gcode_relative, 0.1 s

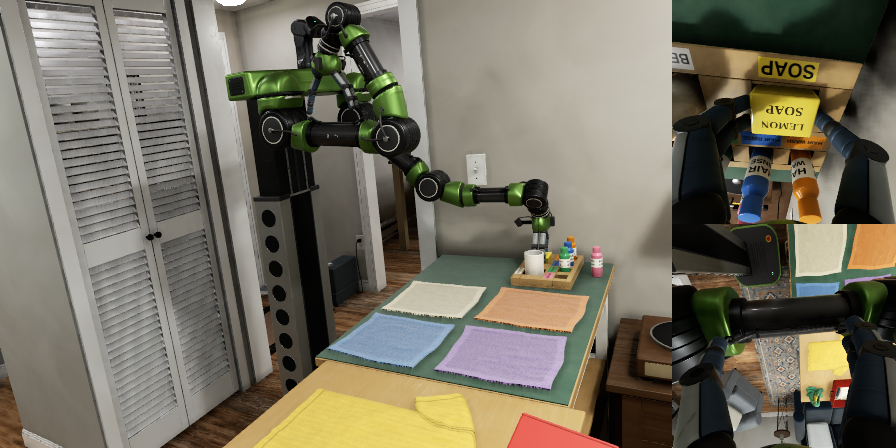R 261 -208 1442, 0 0 -100, 100 0 0, 126, tips 0 -75 146, 12 74 147, -12 74 147. L 701 315 870, 0 0 -100, 0 100 0, 65, tips 0 41 145, 12 -42 147, -12 -42 146. Base. Camera 1072 -1461 1437, -54 81 -22, 84 53 -12

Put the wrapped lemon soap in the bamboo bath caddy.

T2 G91 G1 X0.0 Y0.0 Z0.0 A0.0 B0.0 C0.0 S50.2
T2 M100 (thumb) 0.0 2.7 0.6
T2 M100 (index) 0.0 -2.4 0.5
T2 M100 (middle) 0.0 -2.5 0.5
